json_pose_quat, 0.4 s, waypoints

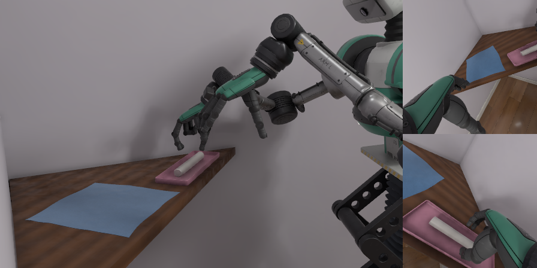R 581 -105 951, -1 -1 -100, 96 -29 0, 51, tips 15 14 124, 24 80 125, 6 80 125, -10 40 67, -22 39 59. L 471 258 1065, 0 0 -100, -100 0 0, 96, tips 15 12 123, 21 -106 124, 4 -106 125, -12 -107 122, -28 -104 102. Base. Camera 510 1060 1234, 3 -98 -21, -100 -3 -2
{"right": {"position": [0.581, -0.105, 0.951], "rotation": [0.001, 0.803, 0.596, -0.005], "gripper": 0.051, "thumb": [0.015, 0.014, 0.124], "index": [0.024, 0.080, 0.125], "middle": [0.006, 0.080, 0.125], "ring": [-0.010, 0.040, 0.067], "little": [-0.022, 0.039, 0.059]}, "left": {"position": [0.471, 0.258, 1.065], "rotation": [0.000, 0.707, -0.707, 0.000], "gripper": 0.096, "thumb": [0.015, 0.012, 0.123], "index": [0.021, -0.106, 0.124], "middle": [0.004, -0.106, 0.125], "ring": [-0.012, -0.107, 0.122], "little": [-0.028, -0.104, 0.102]}, "base": [0.000, 0.000, 0.000]}

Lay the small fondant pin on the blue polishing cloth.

{"right": {"position": [0.585, -0.104, 0.948], "rotation": [0.000, 0.804, 0.594, -0.002], "thumb": [0.015, 0.013, 0.124], "middle": [0.006, 0.081, 0.125], "ring": [-0.010, 0.040, 0.066], "little": [-0.021, 0.039, 0.060]}, "left": {"position": [0.471, 0.258, 1.066]}}
